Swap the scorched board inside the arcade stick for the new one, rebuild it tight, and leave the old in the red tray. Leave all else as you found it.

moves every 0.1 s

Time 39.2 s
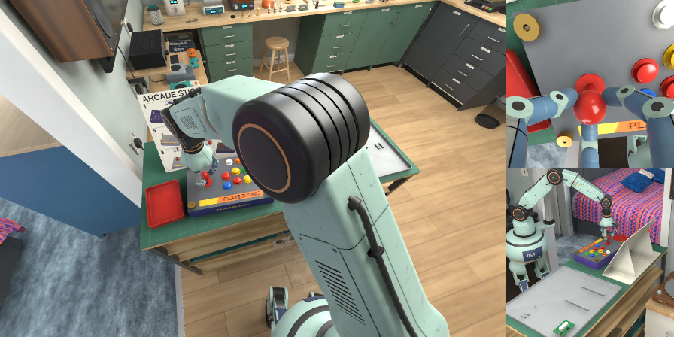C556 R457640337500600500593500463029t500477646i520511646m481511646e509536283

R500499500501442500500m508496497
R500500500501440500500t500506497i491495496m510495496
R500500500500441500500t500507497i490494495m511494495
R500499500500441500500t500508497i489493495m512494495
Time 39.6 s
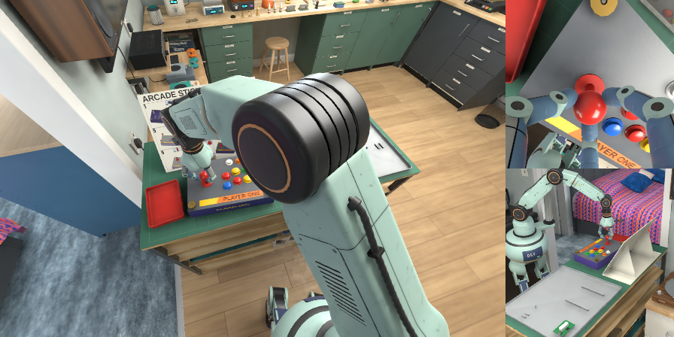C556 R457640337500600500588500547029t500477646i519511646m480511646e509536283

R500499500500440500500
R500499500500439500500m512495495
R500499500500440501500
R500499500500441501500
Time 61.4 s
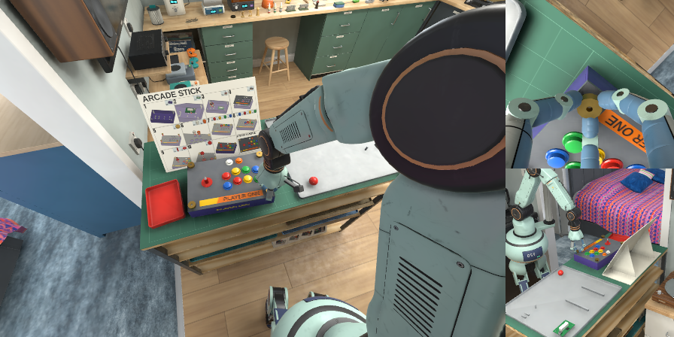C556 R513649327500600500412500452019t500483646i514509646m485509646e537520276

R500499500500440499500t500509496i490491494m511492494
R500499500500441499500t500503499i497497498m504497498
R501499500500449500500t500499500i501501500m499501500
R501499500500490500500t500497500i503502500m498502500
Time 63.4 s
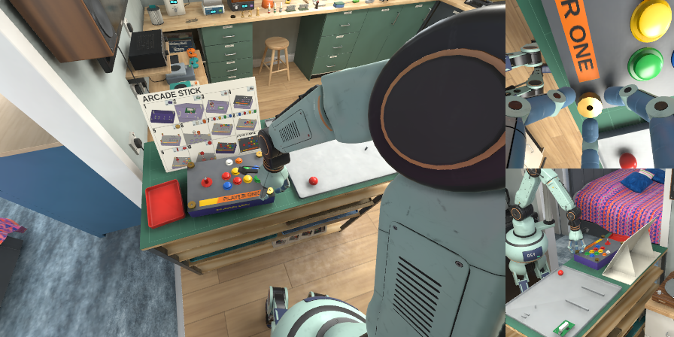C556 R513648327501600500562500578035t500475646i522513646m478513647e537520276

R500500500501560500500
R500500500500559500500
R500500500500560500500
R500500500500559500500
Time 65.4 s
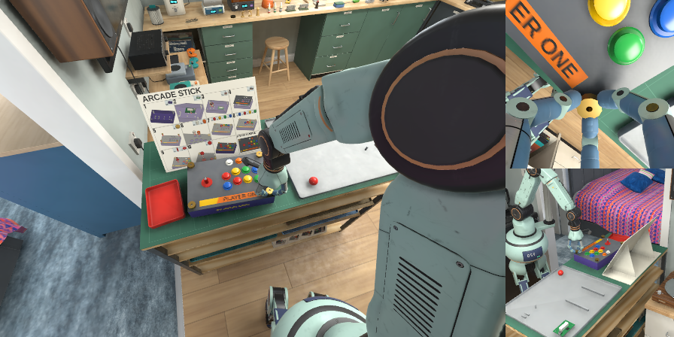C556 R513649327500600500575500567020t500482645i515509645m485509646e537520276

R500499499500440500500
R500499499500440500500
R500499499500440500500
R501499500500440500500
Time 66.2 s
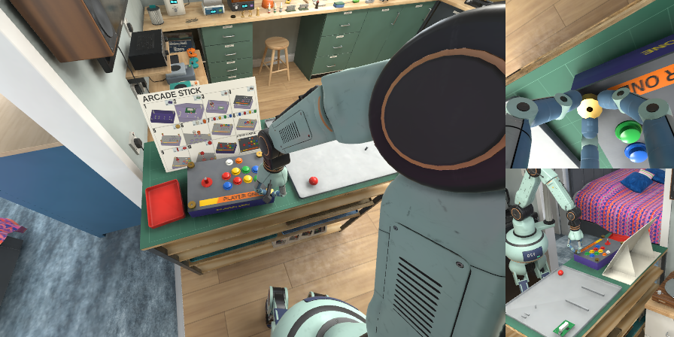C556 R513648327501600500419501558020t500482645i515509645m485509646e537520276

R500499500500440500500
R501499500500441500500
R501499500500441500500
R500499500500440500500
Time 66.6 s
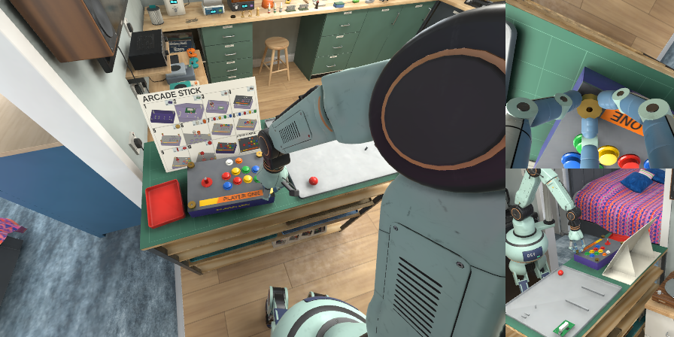C556 R513648327500600500404500473020t500482645i515509645m485509646e537520276

R500499500500441500500
R500499500500440500500t500508497i490494495m511493495
R500499500500440500500t500503499i496498498m504498498
R500499500500448500500t500499500i501501500m499501500
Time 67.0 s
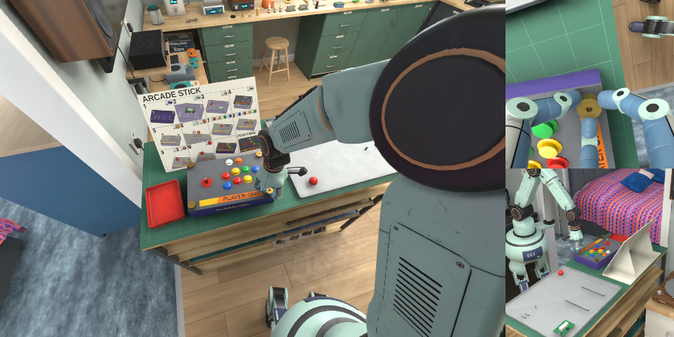C556 R513648327500600500460500408021t500481646i515509646m484509646e537520276

R500499500501490500500t500497500i503502500m498502500
R500500500501535500500t500496500i504502500m497502500
R500500500500556500500
R500500500499559500500m497501500
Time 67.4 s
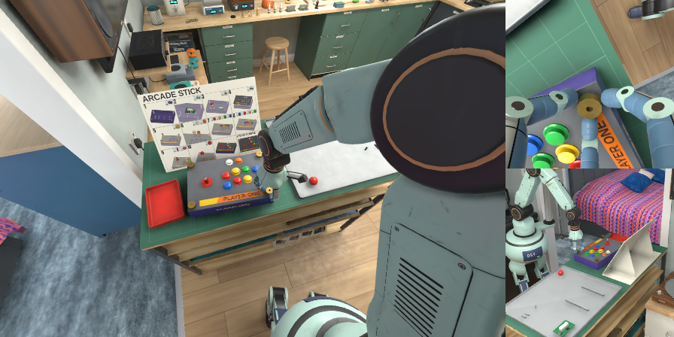C556 R513648327501600500422501438029t500477646i519511646m481511646e537520276

R500500500500560500500t500499500i502501500m497501500
R500500500500560500500t500498500m498501500
R500500500500560500500i502501500
R500500500500560500500i502501501m499501500
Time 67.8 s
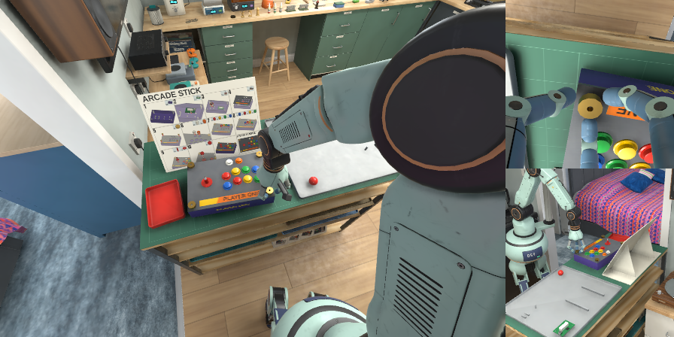C556 R513648327501600500403501523033t500475646i521512646m479512646e537520276

R500500500500559500500
R500500500500559501500
R500500500500560500500
R500500500500559500500
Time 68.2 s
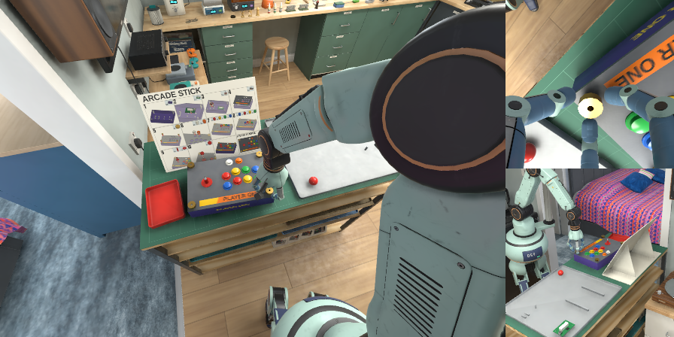C556 R513648327501600500456500590035t500475646i522513647m478513646e537520276

R500500500500559500500
R500500500500560500500
R500500500500560500500
R500500500500560500500
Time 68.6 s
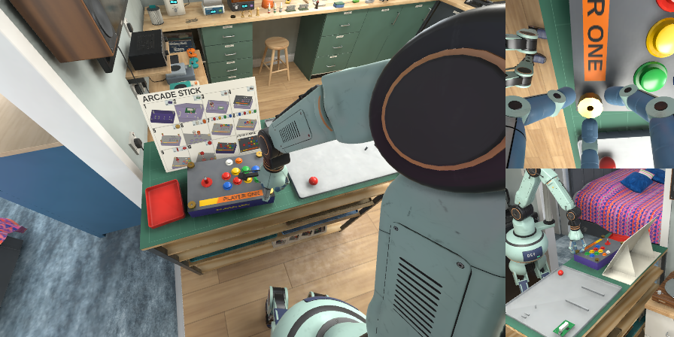C556 R513648327501600500542500591035t500475646i522513647m478513646e537520276

R500500500500560500500
R500500500500560500500
R500500500501560500500
R500500500501560500500
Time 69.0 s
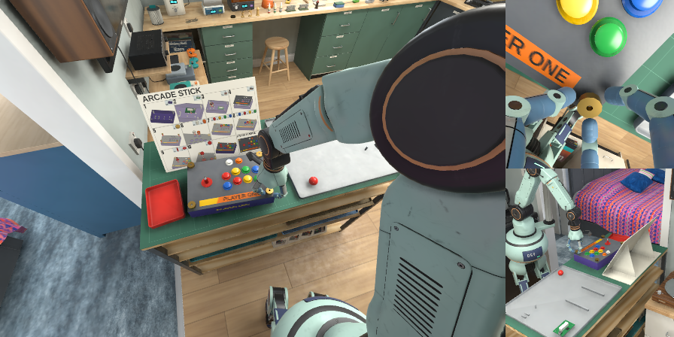C556 R513648327500600500597500522035t500475646i522513647m478513646e537520276

R500500500500559500500
R500500500500559500500t500504500i496497500m504498500
R500500500500560500500
R500500500500556500500i496497500m504498500
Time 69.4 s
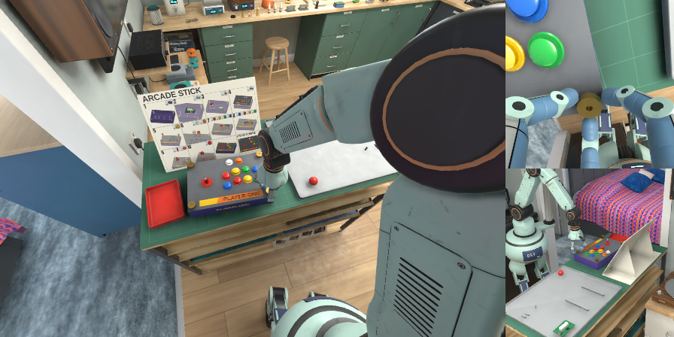C556 R513648327500600500579500439028t500478646i519511647m481511646e537520276

R500500500500535500500t500504500i495497500m504498500
R500500500500513500500m504498500
Rt500500501i499500500m500499500
Rt500503498i495497497m505497497
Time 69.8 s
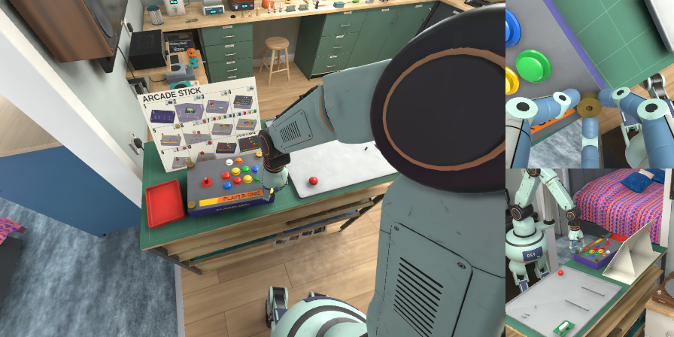C556 R513648327500600500564500423023t500480647i517509647m483510647e537520276

R500500500500495500500t500507496i489494494m510494494
R500500500500475500500t500511495i486492492m514492493
R500499500500453500500
R500499500500442500500m514493493
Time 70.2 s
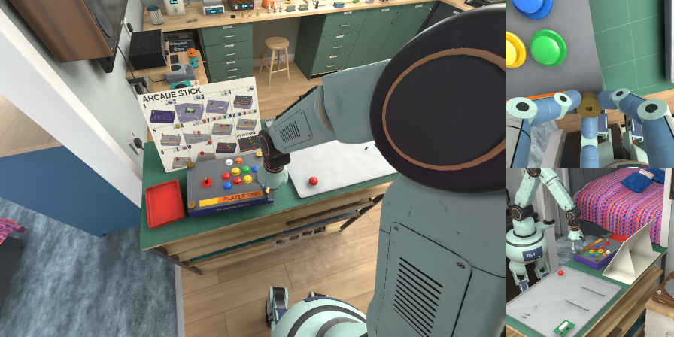C556 R513648327500600500592500462020t500482646i515509646m484509646e537520276

R500499500500440500500t500510495i487491492
R500499500500440500500m514493492
R500499500500440500500
R500499500500440500500
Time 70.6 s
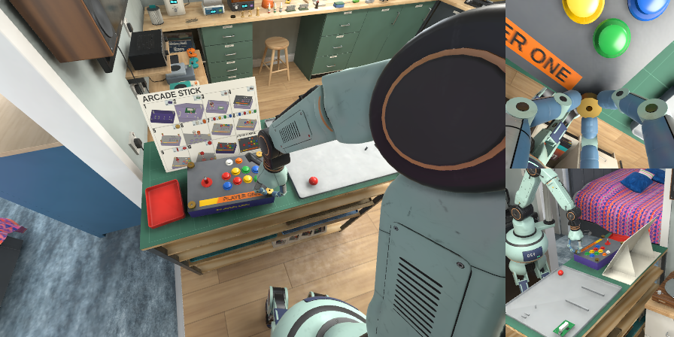C556 R513648327501600500588499548020t500482645i515509646m484509645e537520276

R500499500500441500500
R500499499500440500500
R500499499500440500500
R500499499500440500500
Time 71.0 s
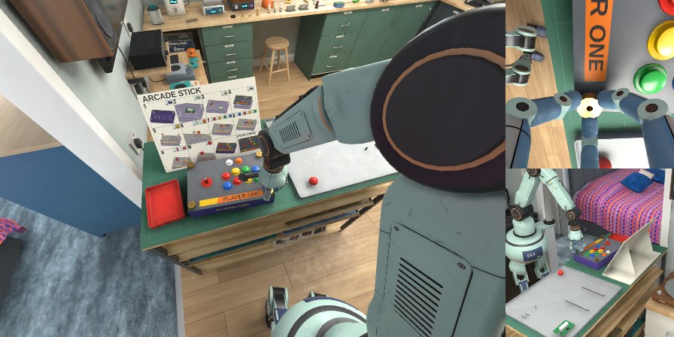C556 R513648327500600500518499598020t500482645i515509646m485509645e537520276

R500499499500440500500
R500499499500440500500
R500499499500440500500
R500499500500440499500
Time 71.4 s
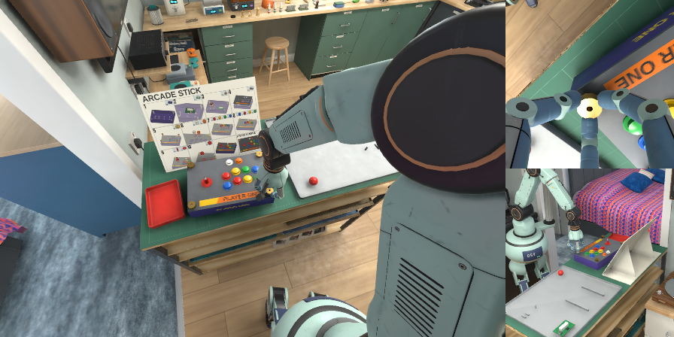C556 R513648327500600501434499575020t500482645i515509646m484509645e537520276

R500499500500440499500
R500499499500440500500
R501499499500440500500i487490492
R501499500500441499500
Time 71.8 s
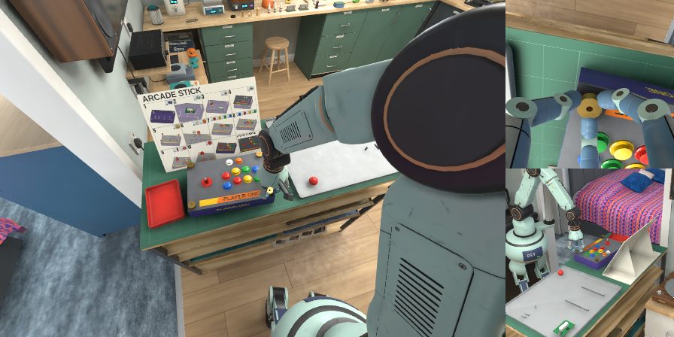C556 R513648327500600501400500496020t500482645i515509646m484509645e537520276

R500499500500441499500
R501499500500440500500m515494492
R501498500500440500500
R500498500500440500500
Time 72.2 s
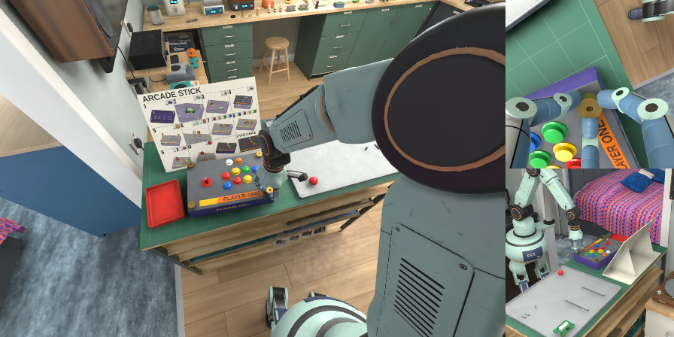C556 R513648327500600500441500419020t500482645i515508646m485510645e537520276

R500498500500440500500
R500499500500440500500m513493493
R500499500500445500500
R500499500500466500500
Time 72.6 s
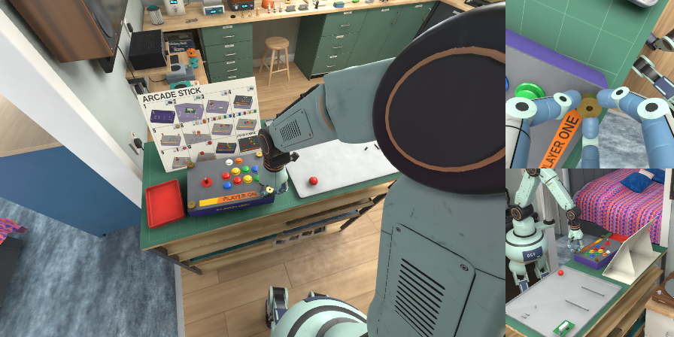C556 R513647327500600500519500402020t500482645i516508646m485509645e537519276

R500499500500488500500
Rt500508496i488493493m510494495
Rt500507497i491494495m508495496
hold
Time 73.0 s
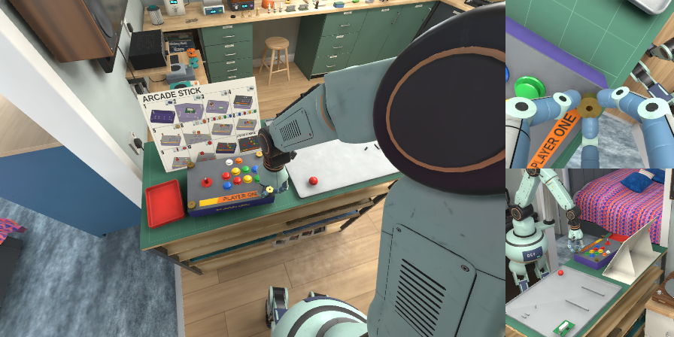C556 R513647327500600500524500403020t500481645i516508646m485509645e537519275

R500497500m508496497
R500494500i490494495
R500492500
R502491500500503500500
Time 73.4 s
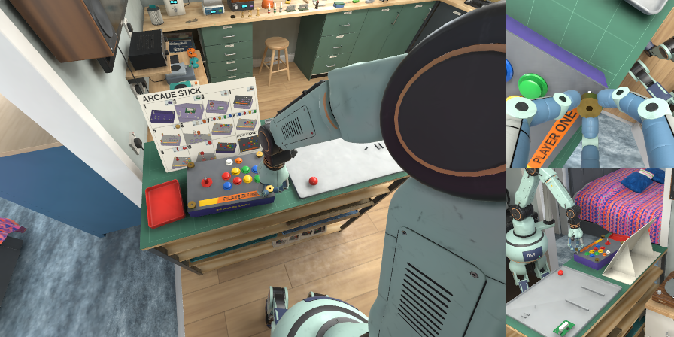C556 R513645327500600500523500403020t500481645i516508646m485509646e537518274

R510491503500522500500
R521493507500543500500
R530497511500552500500i489494495m509494496
R535500512500553500500t500509496i488493493m510493494
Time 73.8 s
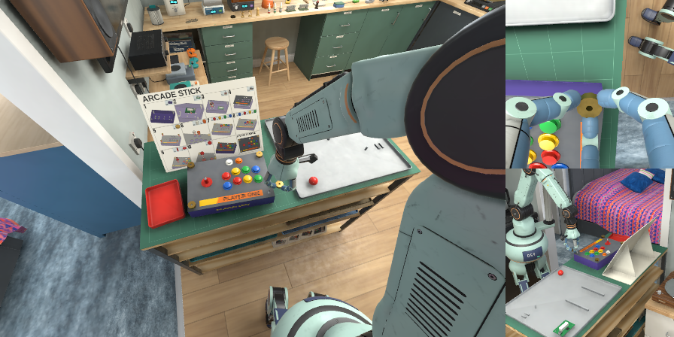C556 R523642330500600500463500407020t500481645i516508646m485509646e541517273

R538503513500554499500t500510496i486492493m512492494
R539505513500554499500t500511495i486491492m513493493
R538507513500554500500
R537507513500553500500
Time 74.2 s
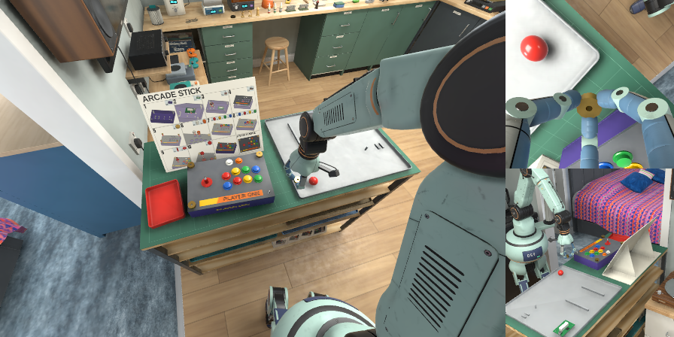C556 R539645336500600500407500463020t500481645i515508646m485509645e547519276

R538507512500553499500
R538507512500554499500
R537507513500553500500
R537507513500553500500
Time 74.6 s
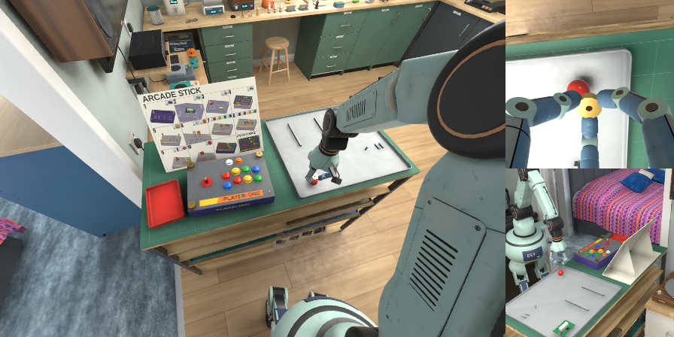C556 R556648342500600500409500542020t500481645i515508646m485509645e553522281

R537507512500553499500
R537508512500554499500
R534514512500554500500
R529520510500554500500
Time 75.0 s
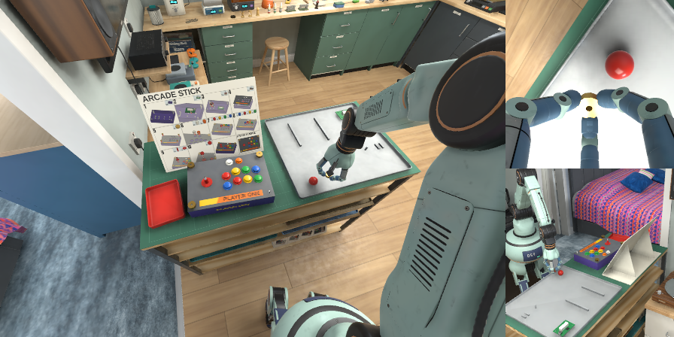C556 R571653347500600499468500595020t500481645i515508646m485509645e560527287

R519525506500554499500
R508526502501550499500
R501520500501530499500
R500511500500511500500t500508496i489494495m510494495
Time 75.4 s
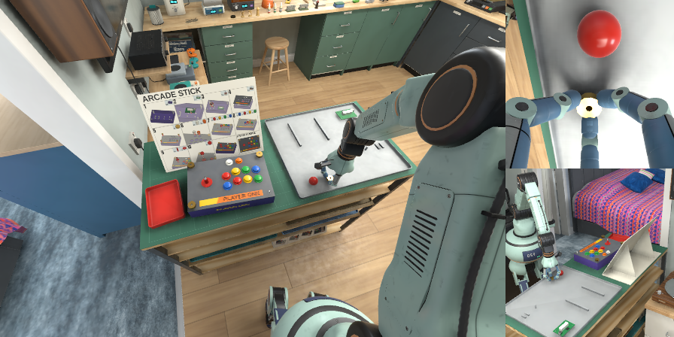C556 R574662348500600500525500597020t500481645i516508646m485509645e563533293

R500504500t500503499i496498499m503498499
Rt500499500i501500500m499501500
Rt500497500i503501500m497502500
Rt500496500i503502500m497502500
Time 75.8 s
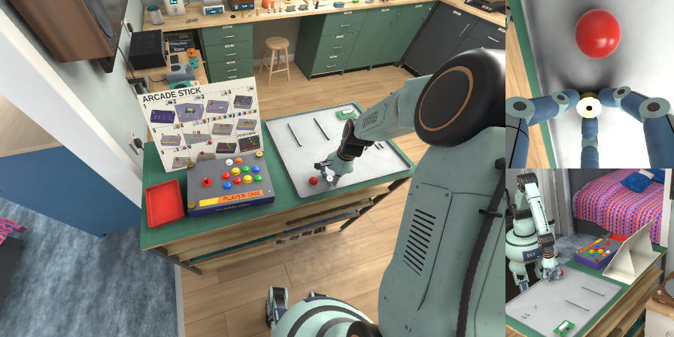C556 R574663348500600500525500597025t500479646i518509646m483510646e563534293

hold
Rt500499500i503502500m497501500
Rt500499500i503502500m497501500
Ri502502500
Rt500498501m498501501
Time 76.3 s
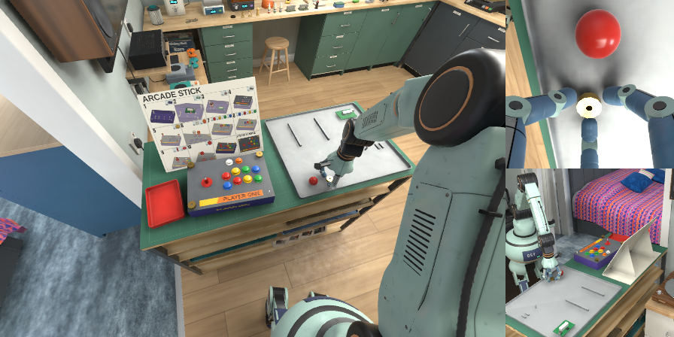C556 R574663348500600500525500597033t500475646i521512646m479512646e563534293

Rm499501501
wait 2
R500493500500508500500
R499484500500517500500
R493475502500526500500
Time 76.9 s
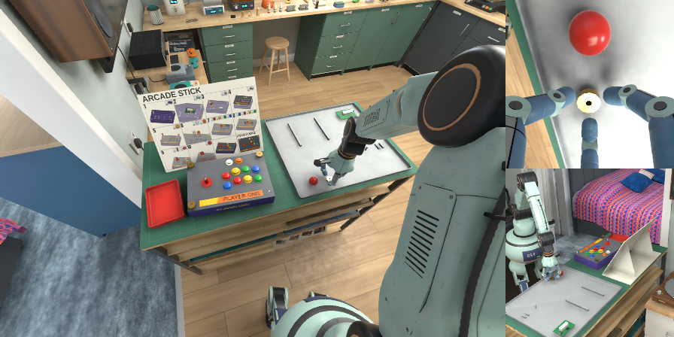C556 R574659348500600500537500593034t500475647i521512646m478513647e563532292

R484471504500534500500
R469476509500537500500
R457485513500537500500
R451490515500538500500
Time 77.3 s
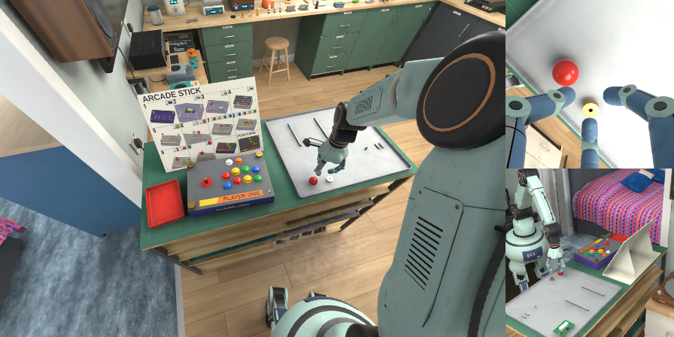C556 R562650351501600500579499561034t500475647i521512646m478513647e557528288

R450491515500538500500
R451491514500538501500
R450491514500538501500
R450492514500538501500
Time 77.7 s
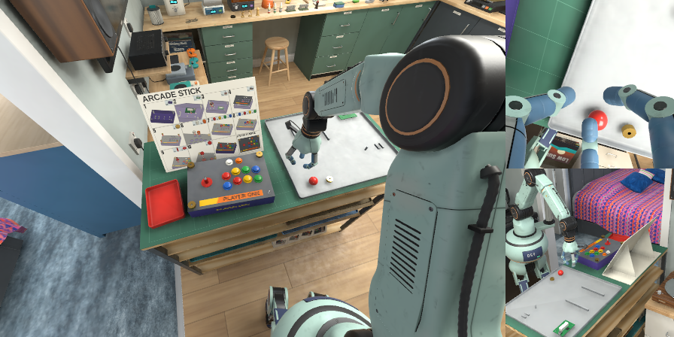C556 R540645358501600500600499509034t500475647i521512646m478513647e547529290

R450492514500538501500
R449492515500539500500
R450493514500539500500
R456494512500538501500
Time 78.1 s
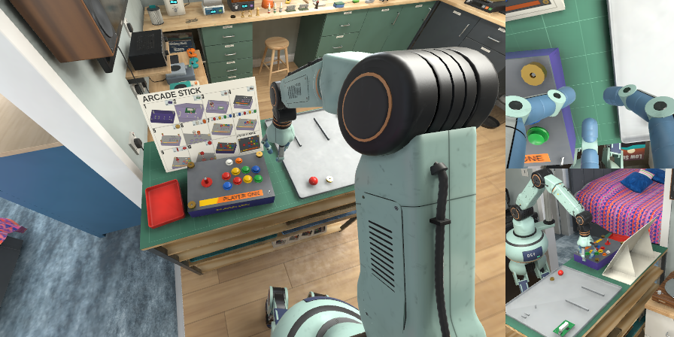C556 R519642364501600500589499454034t500475647i521512646m478513647e538534293

R462495511500537501500
R473497508500530500500
R482498506501521500500
R490499503501512501500
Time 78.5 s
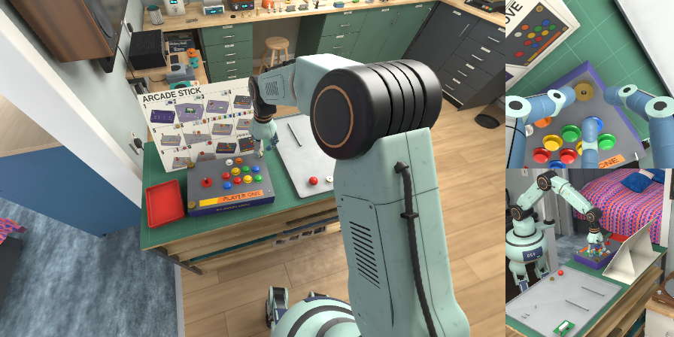C556 R506640367501600500559499420034t500475647i521512646m478513647e532538295

hold
hold
hold
R500505500
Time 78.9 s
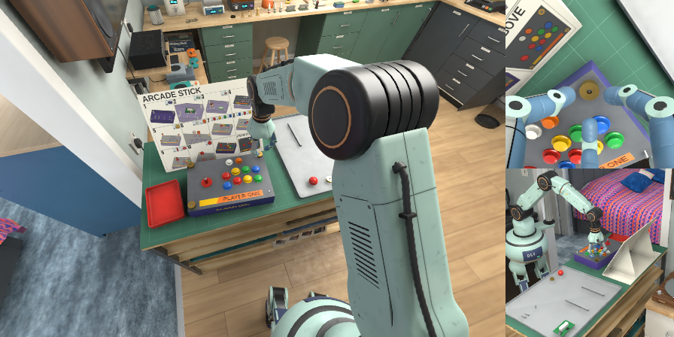C556 R505640368500600500556500417034t500475647i521512646m478513647e531538295

R500511500
R500514500
R501514500
R501513500
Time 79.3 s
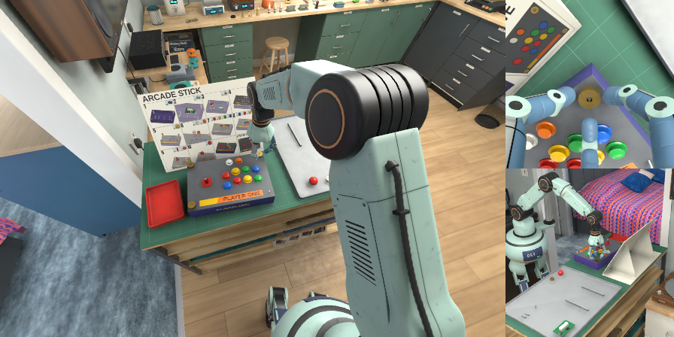C556 R505646368500600500557500418034t500475647i521512646m478513647e531540297

R500510500t500505500i496498500m505497500
R500507500
R500504500t500505500m505497500
Rt500505500i496498500m504498500
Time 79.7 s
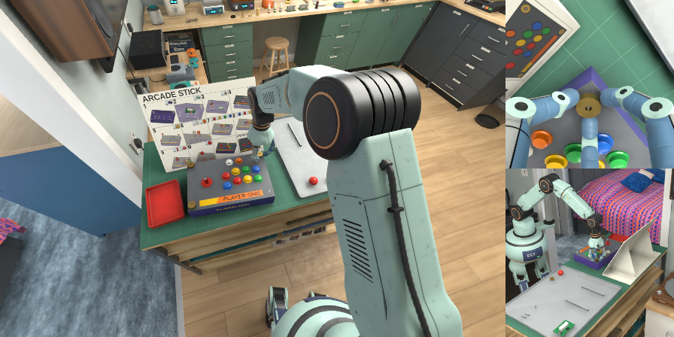C556 R505649368500600500557500418025t500479647i518510646m482510647e531541298

Rt500502500i498499500m503499499
Rt500505497i494497497m507496496
Rt500507497i492495496m509494495
R500500500500496499500
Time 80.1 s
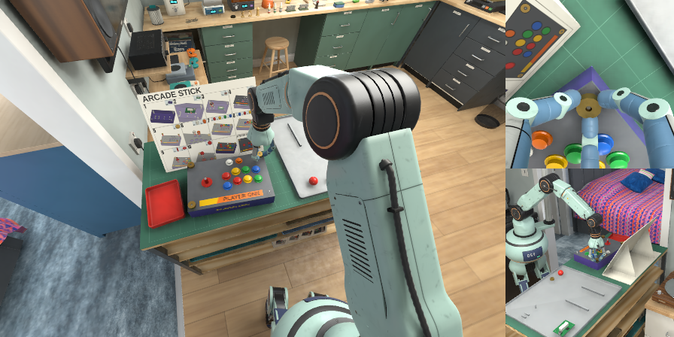C556 R505649368500600500557500418020t500481646i515509645m484509646e531541298

R500500500500475499500t500507497i492495496m509494495
R500500500500453500500t500508496m510494495
R500500500500442500500t500509496i491494495m511494494
R501500500500440500500t500510495i490493494m513493493
